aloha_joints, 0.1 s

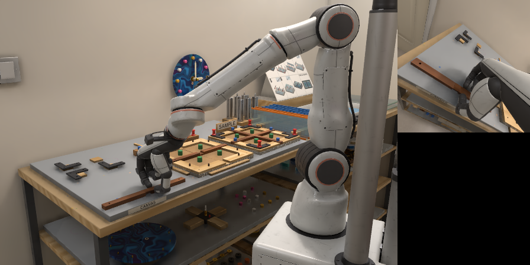R joints -31 -6 131 -59 45 72, 500 167 859, 0 0 -100, 95 -31 0, 8, tips 24 46 154, 25 88 156, 9 62 105, -14 57 94, -30 56 84. Torso joints 380. Base. Camera -116 979 1312, 48 -84 -26, -87 -49 -1
[-0.548, -0.105, 2.294, -1.027, 0.784, 1.249, 0.06, 0.024, 0.046, 0.154, 0.025, 0.088, 0.156, 0.009, 0.062, 0.105, -0.014, 0.057, 0.094, -0.030, 0.056, 0.084, 0.380, 0.000, 0.000, 0.000]

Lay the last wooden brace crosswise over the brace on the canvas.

[-0.550, -0.100, 2.296, -1.033, 0.779, 1.261, 0.03, 0.024, 0.048, 0.154, 0.026, 0.082, 0.156, 0.009, 0.062, 0.104, -0.014, 0.058, 0.094, -0.030, 0.056, 0.084, 0.380, 0.000, 0.000, 0.000]
